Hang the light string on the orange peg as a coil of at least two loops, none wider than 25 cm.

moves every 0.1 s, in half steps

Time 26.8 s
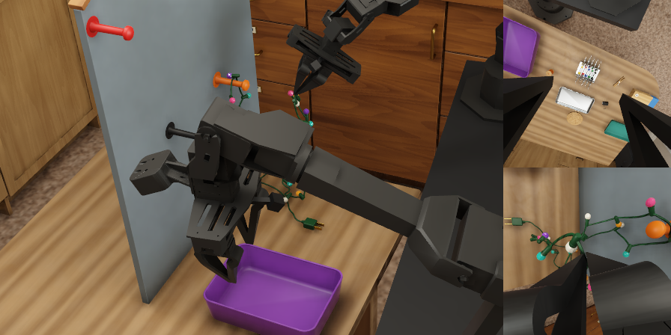C538 R503722588440580506421440515002 L481685435501600500464500407066

R485366503454534531500
R468420506452532530500
R450464507451532531500
R438502506449530532500
R436534504453526527500
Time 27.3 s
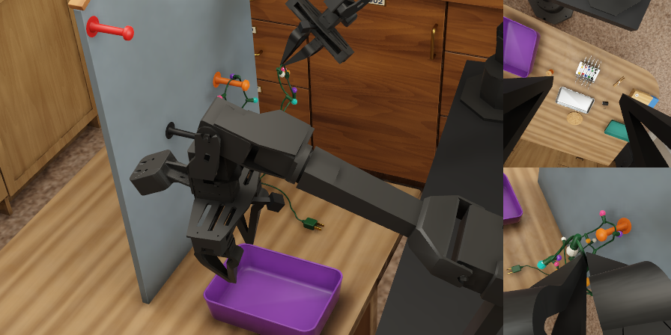C538 R497709589427568498441439553002 L481685435501600500464500407066

R453538500467516516500
R473522500483508510500
hold
hold
hold
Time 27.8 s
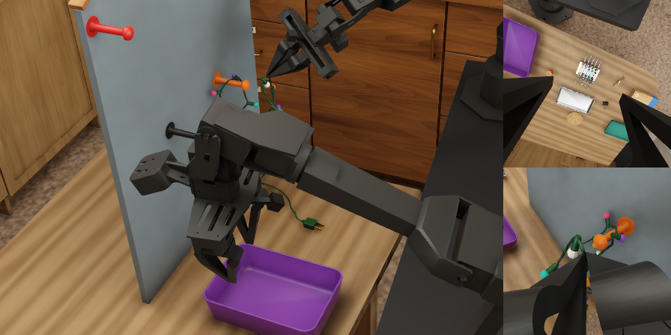C538 R491716589423563494450444566002 L481685435501600500464500407066

hold
hold
hold
hold
hold
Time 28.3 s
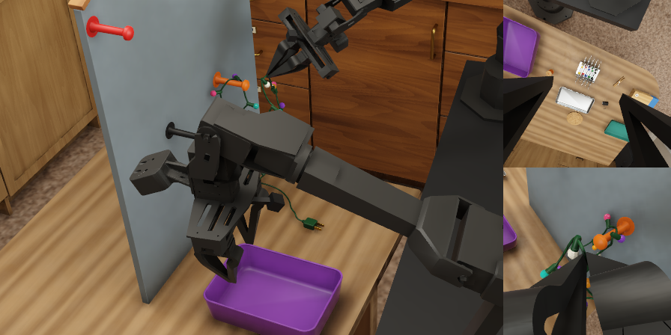C538 R491716589423563494450444566002 L481685435501600500464500407066

hold
hold
hold
hold
hold
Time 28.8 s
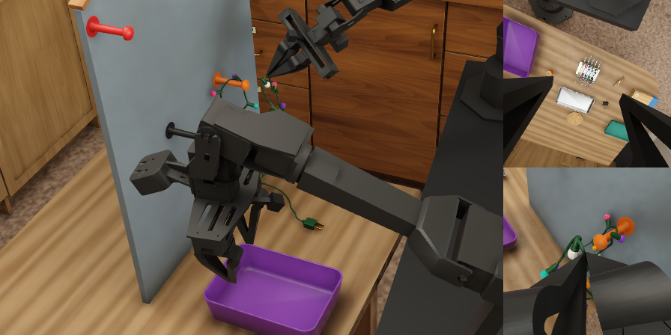C538 R491716589423563494450444566002 L481685435501600500464500407066

hold
R483478507
R466470515
R449464525
R442464532
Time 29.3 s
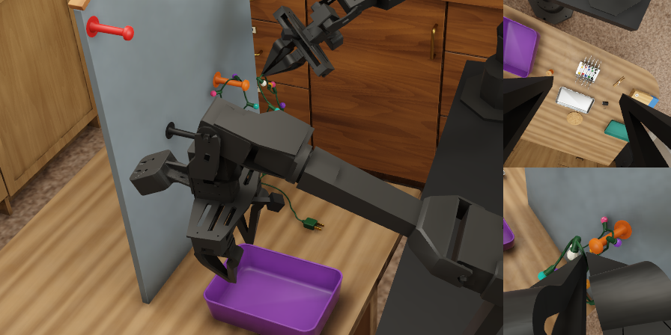C538 R488715590423563494449444565002 L481685435501600500464500407066

R442472530498502504500
R444476526
R446478524
R447482526
R454492531
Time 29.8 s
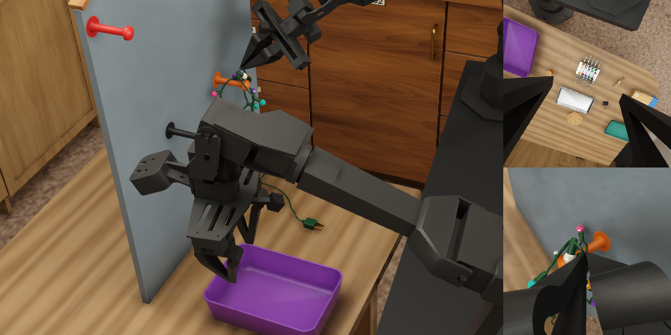C538 R478714596423564495449444565002 L481685435501600500464500407066

R462504535
R473510534
R481508531
R490504520
hold
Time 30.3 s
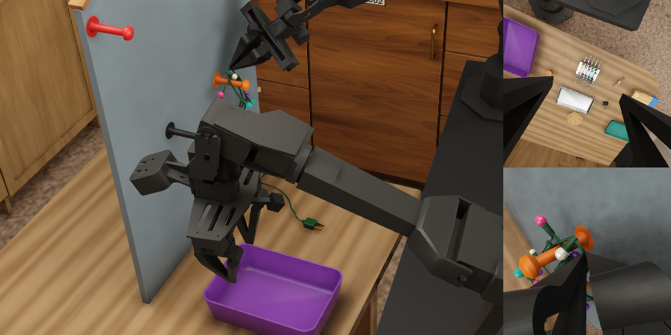C538 R473718602423563495450444565002 L481685435501600500464500407066

hold
R498492504
hold
hold
hold
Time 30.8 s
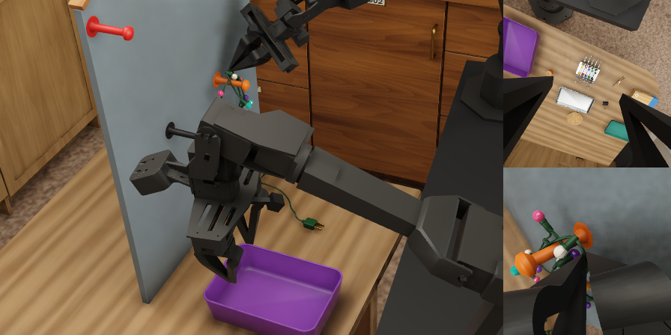C538 R473719602423563494450444566002 L481685435501600500464500407066

hold
hold
hold
hold
hold
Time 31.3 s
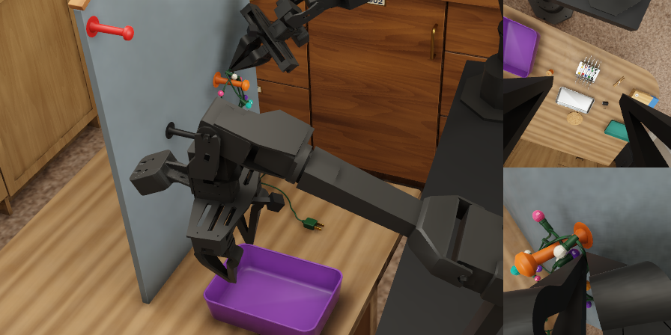C538 R473719602423563494449444566002 L481685435501600500464500407066

hold
hold
hold
hold
hold
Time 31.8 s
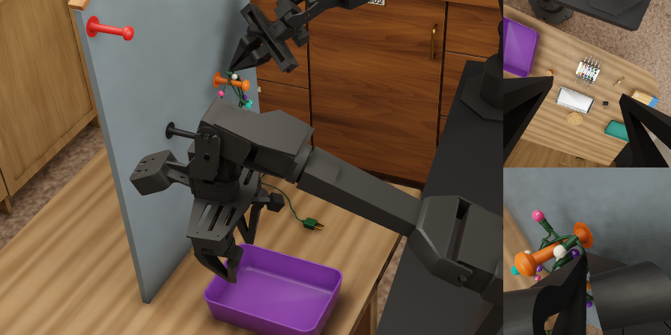C538 R473719602423563494449444566002 L481685435501600500464500407066

hold
hold
hold
hold
hold
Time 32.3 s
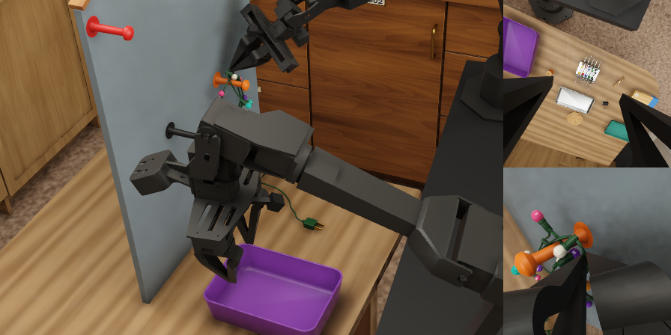C538 R473719602423563494449444566002 L481685435501600500464500407066

hold
hold
hold
hold
R498488504500500503512
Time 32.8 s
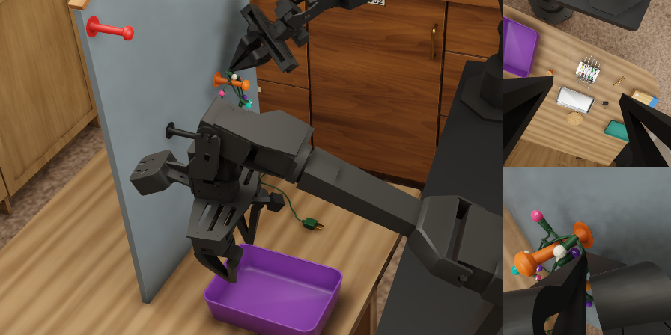C538 R473719602423563494449444566003 L481685435501600500464500407066

hold
hold
hold
hold
hold
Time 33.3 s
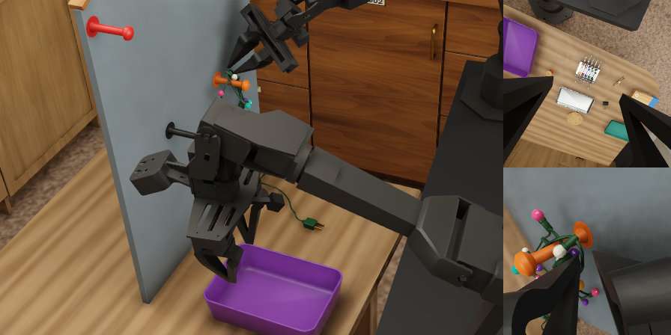C538 R473719602423563494449444566014 L481685435501600500464500407066

R515480514
R536472523
R564458530
R584436528
R603434516
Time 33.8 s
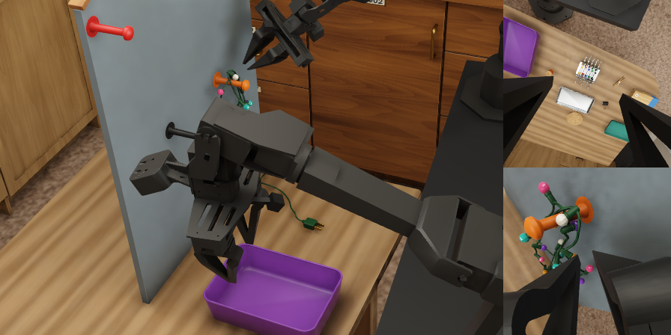C538 R483719606424565495448445565014 L481685435501600500464500407066

R617446504499500508500
R623474489502498503500
R618508478507496500500
R599548480512494493500
R575582490515494489500
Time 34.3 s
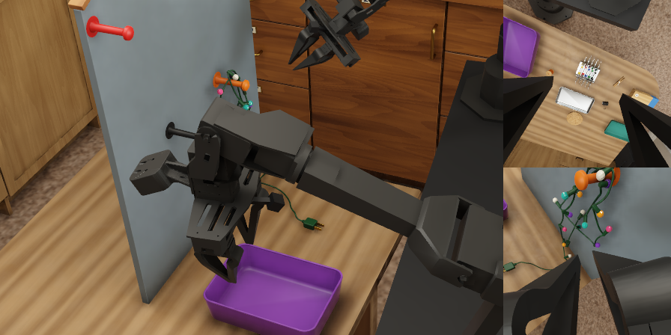C538 R505723604427568497446445564014 L481685435501600500464500407066

R539604506515492487500
R508618521515492487500
R485636531517492483500
R475644538516494481500
R471644541514494482500
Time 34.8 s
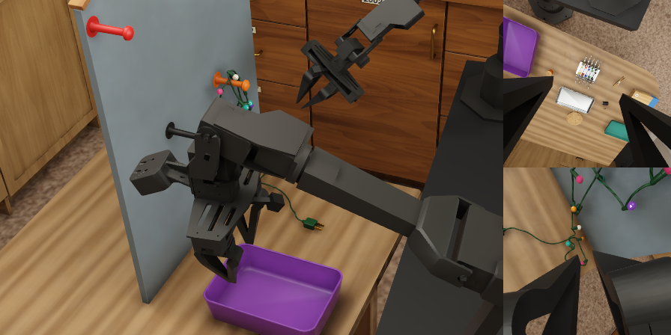C538 R506749609436577502437446555014 L481685435501600500464500407066

R467638539514494482500
R459624532513494483500
R447610526513492483500
R440598519513492483500
R440586516511494485500
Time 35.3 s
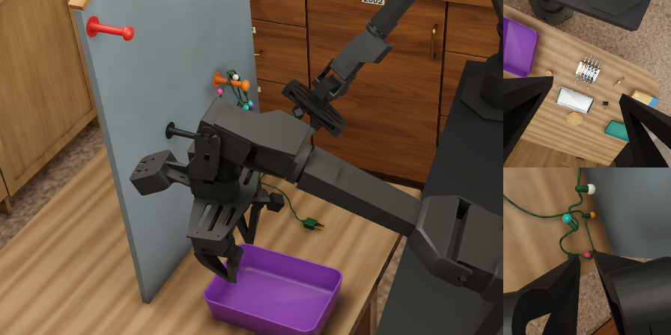C538 R499775615448585507426451546014 L481685435501600500464500407066

R454558511507498490500
hold
hold
R484490499
R483492500498500504506
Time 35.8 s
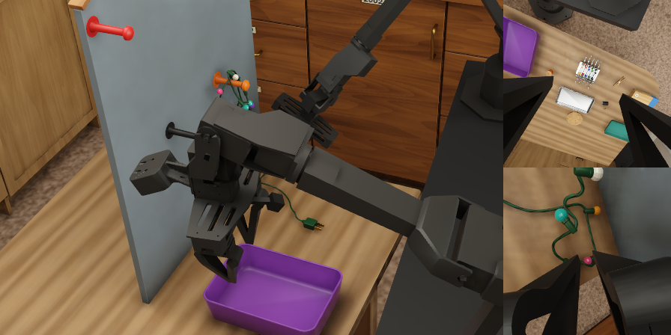C538 R496782616452587509424453545016 L481685435501600500464500407066

R473510507
R462528513
R453542514
R451544514
R454536509
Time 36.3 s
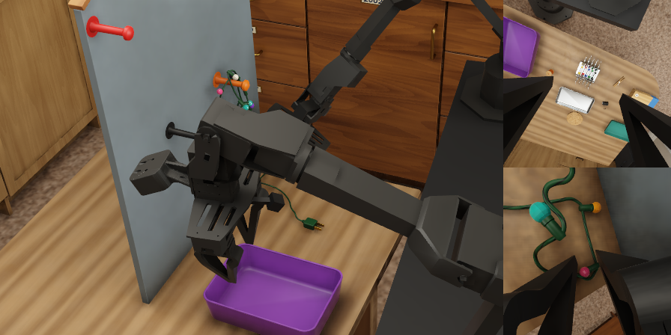C538 R491791618453588509423454545020 L481685435501600500464500407066

R460526507
R465514503
R470504502
hold
R480502503501500504480
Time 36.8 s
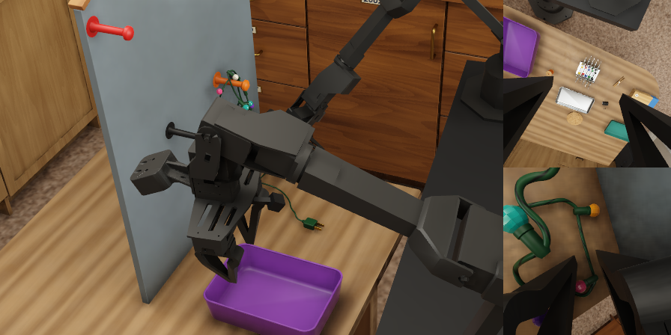C538 R488794619452587509423453544020 L481685435501600500464500407066

R489480498499500506500
R489478498499500506509
hold
hold
R494480492500498503500
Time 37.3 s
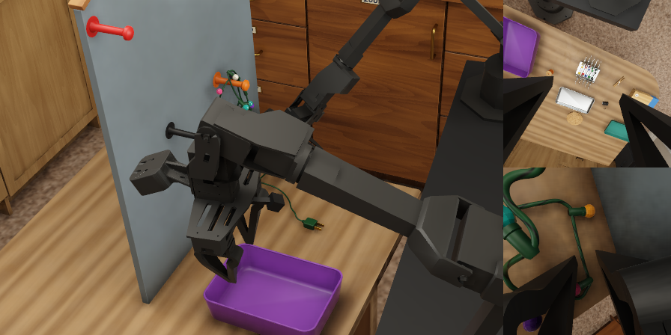C538 R488794619451587509424453545019 L481685435501600500464500407066

hold
hold
hold
R495484494500500503494
R495488494500500503490
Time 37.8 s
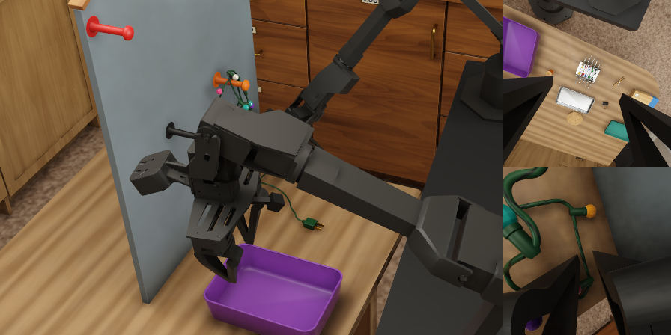C538 R488794619452587508424453545008 L481685435501600500464500407066

R495490494
R495492496
hold
hold
hold
R495494496500498503492
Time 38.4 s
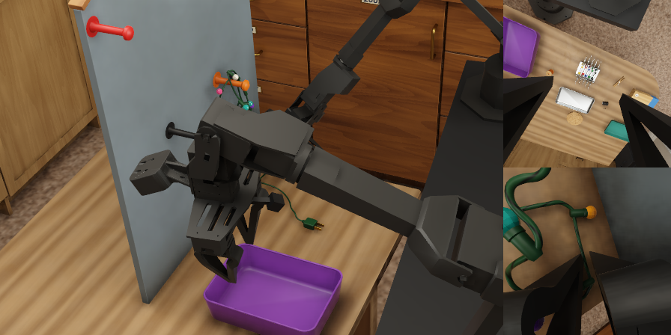C538 R488794619451587509424453545008 L481685435501600500464500407066

hold
hold
R496492498
hold
hold
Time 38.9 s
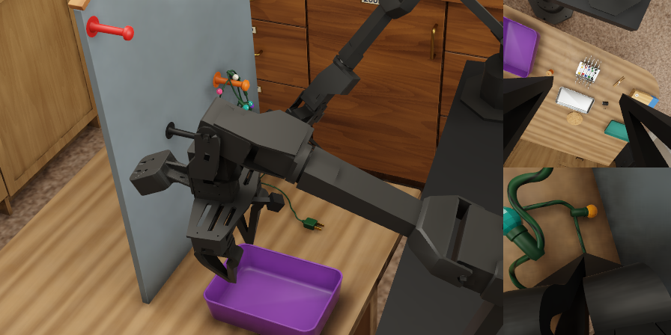C538 R488794619451587508424453545000 L481685435501600500464500407066

R496492498500498503510
hold
hold
hold
R496494501
